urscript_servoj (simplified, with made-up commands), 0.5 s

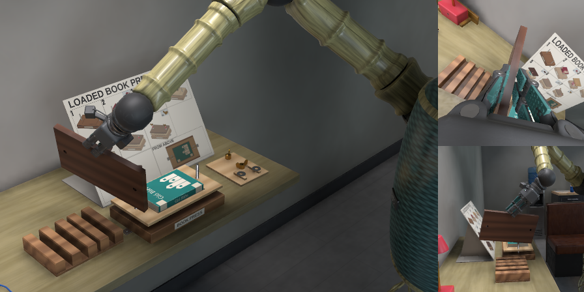R joints 130 13 37 89 86 70 93, 925 -167 284, 50 -54 -67, -52 -81 27, 17. Torso joints 617. Camera 629 1368 1139, -1 -87 -49, -100 -1 3
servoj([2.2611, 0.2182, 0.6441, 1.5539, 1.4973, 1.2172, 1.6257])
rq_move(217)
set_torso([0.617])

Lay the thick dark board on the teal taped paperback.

servoj([2.3688, 0.1567, 0.5447, 1.7708, 1.3123, 1.2370, 1.5847])
rq_move(255)
